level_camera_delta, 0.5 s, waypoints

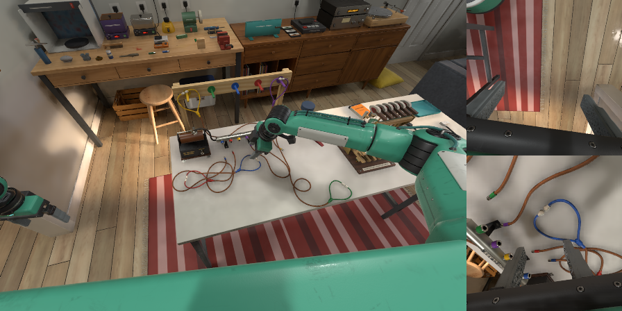R 79 611 505, -30 93 19, -2 19 -98, 54. L -592 615 219, 0 100 0, -99 0 -10, 110. Base. Head -6 52. Camera 691, 0 79 61, 100 0 0

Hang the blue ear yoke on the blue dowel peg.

R457517461478426494500 L500500500500500500500 B500500500 E501501
